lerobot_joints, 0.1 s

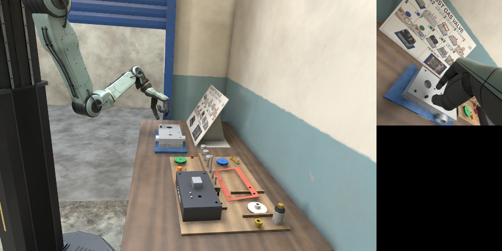R joints -78 15 98 -41 -95 49, 320 483 928, 13 -13 -98, 96 27 9, 7, tips 19 37 149, 21 75 150, 8 52 89, -13 48 80. Torso joints 720. Base. Camera 748 -782 1343, -20 92 -32, 97 23 7
{"j1.pos": -78.0, "j2.pos": 14.9, "j3.pos": 97.6, "j4.pos": -40.9, "j5.pos": -95.4, "j6.pos": 49.4, "grip.pos": 6, "thumb_x.pos": 19.1, "thumb_y.pos": 37.4, "thumb_z.pos": 148.9, "index_x.pos": 20.9, "index_y.pos": 74.5, "index_z.pos": 150.3, "middle_x.pos": 7.5, "middle_y.pos": 52.0, "middle_z.pos": 89.1, "ring_x.pos": -13.3, "ring_y.pos": 48.4, "ring_z.pos": 79.6, "t1.pos": 719.6, "forward.pos": 0.0, "left.pos": 0.0, "turn_left.pos": 0.0}

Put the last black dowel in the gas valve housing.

{"j1.pos": -77.3, "j2.pos": 15.1, "j3.pos": 97.6, "j4.pos": -41.0, "j5.pos": -95.7, "j6.pos": 49.5, "grip.pos": 6, "thumb_x.pos": 19.2, "thumb_y.pos": 38.0, "thumb_z.pos": 148.9, "index_x.pos": 20.8, "index_y.pos": 74.4, "index_z.pos": 150.3, "middle_x.pos": 7.9, "middle_y.pos": 51.8, "middle_z.pos": 88.9, "ring_x.pos": -13.3, "ring_y.pos": 48.6, "ring_z.pos": 79.6, "t1.pos": 719.5, "forward.pos": 0.0, "left.pos": 0.0, "turn_left.pos": 0.0}
